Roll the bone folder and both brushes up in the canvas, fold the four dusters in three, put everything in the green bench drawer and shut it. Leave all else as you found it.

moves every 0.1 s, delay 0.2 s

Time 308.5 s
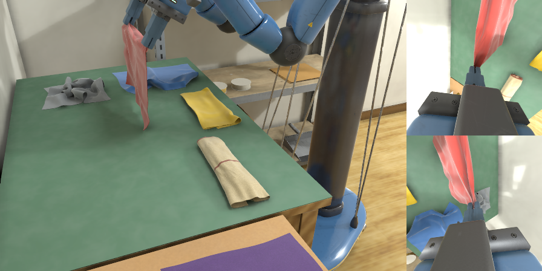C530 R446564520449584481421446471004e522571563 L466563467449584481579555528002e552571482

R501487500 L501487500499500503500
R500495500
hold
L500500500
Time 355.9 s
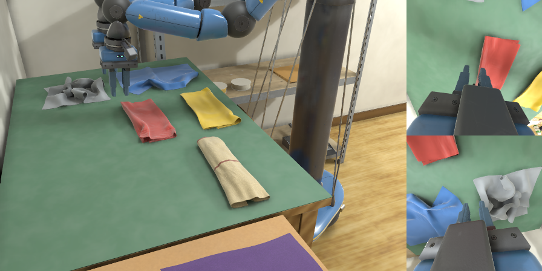C530 R423609543490599497406490467024e496561588 L439609499491600497593510534025e523560510

hold
hold
R504498516500500501500 L504498517500500501500
R508496533499500502497 L508496534499500502497
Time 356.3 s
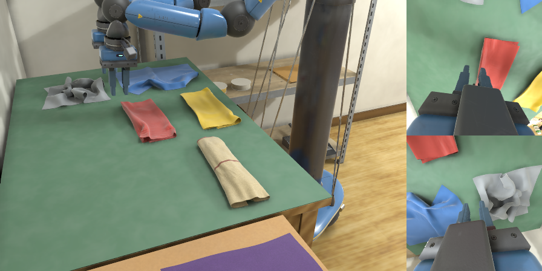C530 R423609543490599497406490467024e495561588 L439609500491600496594510534025e523560511

R511495540 L511495541
R511494539499500501500 L511494540499500502500
R510495537500500502500 L510495539
R510496536 L510496538500500501500
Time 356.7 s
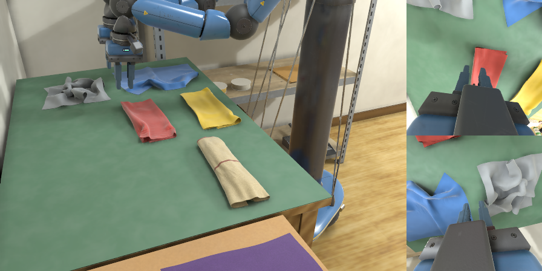C530 R426607554488599496407488467021e501567595 L442607511489599496593512534025e527564516

R510496536500499501500 L509495537500500502500
R510495537499499502500 L509495538
R510495538 L510495539500500502500
R510496535500500501500 L510495537
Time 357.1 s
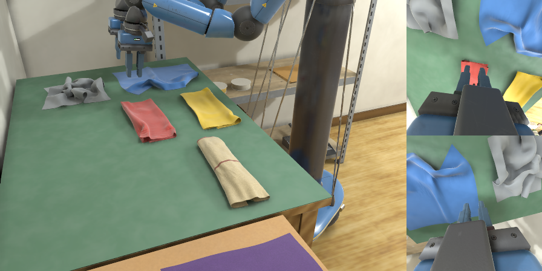C530 R431605570486599495407485466021e509573604 L446605528486599495593515534022e532567522

R506498521 L506497522
R502499507 L502499507500500500500
hold
hold
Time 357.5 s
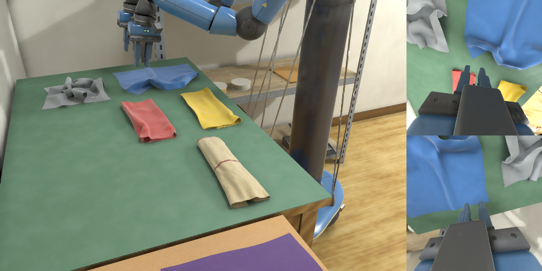C530 R435604584484598494408483466021e515576610 L450603542484599494593517534022e534568528

hold
hold
L500499501
R500500501 L500499501
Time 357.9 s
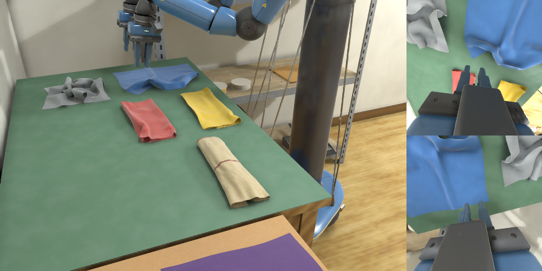C530 R434603584484599494408483466021e515576610 L450604542484599494593517534022e534568528

R500500501
hold
hold
R487508502501500498493 L496509501501494498493
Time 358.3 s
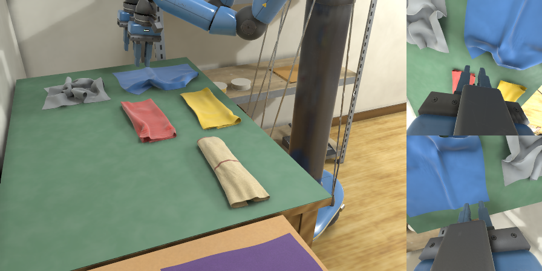C530 R435603585484599494408483466021e515576610 L450603542484599494593517534022e534568528

R475517505501500496488 L492518502502488496488
R471521505502500495500 L490521503503486495500
R474521504502500495487 L490521502503485495488
R480519503502500495500 L493519501503485495500
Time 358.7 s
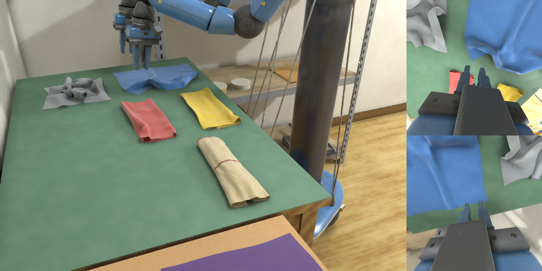C530 R429607586487599495407486466019e510574609 L449607543487599494590514542018e532566528

R486517503502500495495 L496517502503486496495
R492516502502500496500 L499516502503488497500
R497515501501500497500 L500516501502491497500
R499515500 L500516500502494498500
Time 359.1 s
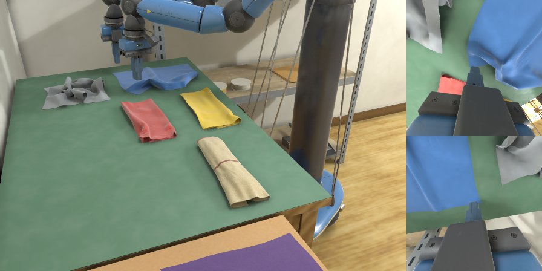C530 R420616587496600498406495465000e499569607 L445616544496600497579505561000e526562529

R500515500501500499500 L500514500501496499500
R501514500 L500513500500497500500
R501511500 L500512500501498500500
R501507500 L501507500
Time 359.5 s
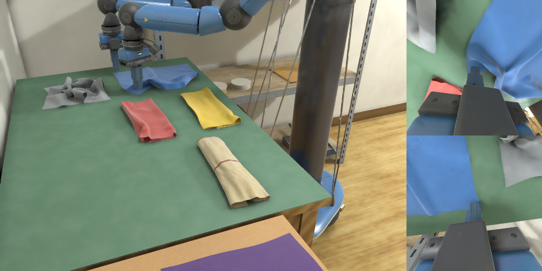C530 R419623588499600500406499465000e497567607 L445623544500600499572501569000e523560529

hold
hold
R500499500
hold
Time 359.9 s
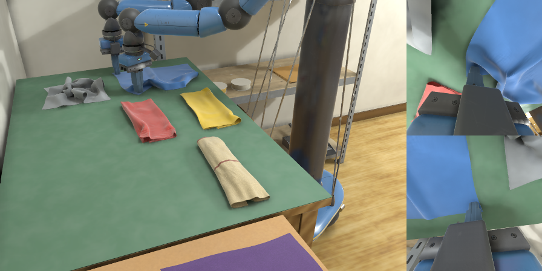C530 R419626588499600500406499465000e497567607 L445626544500600500571500571000e523560528

hold
R499499499
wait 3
R500500500 L500500500
R500501500 L500501500
hold
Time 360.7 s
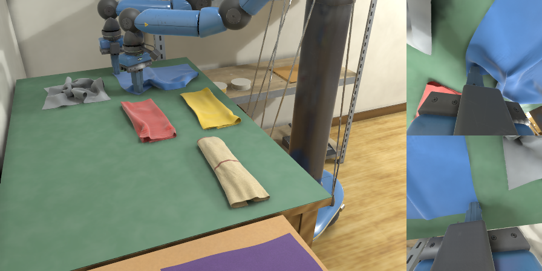C530 R419626587499600500406499465000e497567607 L445626544500600500571500571000e523560528

hold
R500500500 L498501499500502500500
R500501500 L495501497500506500500
R499501499500501499500 L492501496500509500500
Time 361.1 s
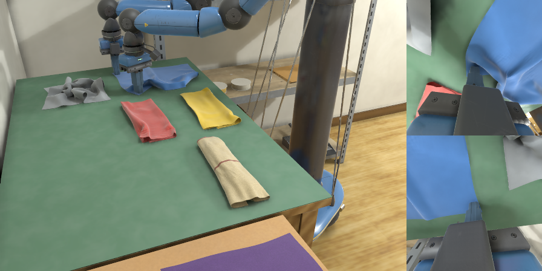C530 R419627587499600500406499465000e497567607 L445627544500600500571500570000e523560528

L491501496499510500500
R498501499 L491501496499510500500
R498501500 L492501496500510500500
R498501500 L492502496500510500500
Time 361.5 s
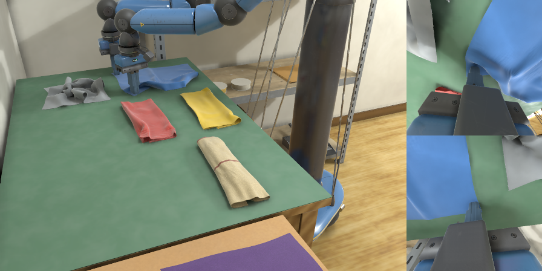C530 R419627587500600500406500466000e496567607 L442627543500600500579500562000e520557528

R498501499 L493502496500510500500
R497502499 L493502495500511500500
R497502499 L493502495500511500500
R497501499 L493502495500510500500
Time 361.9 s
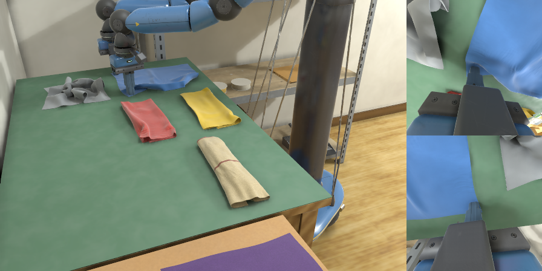C530 R418627587500600500406500466000e495566606 L438627541500600500588500547000e516553528

R497501499 L494502494500510500500
R496502499 L494502493500510500500
R496501499 L495502493500510500500
R495501498 L495502494500510500500
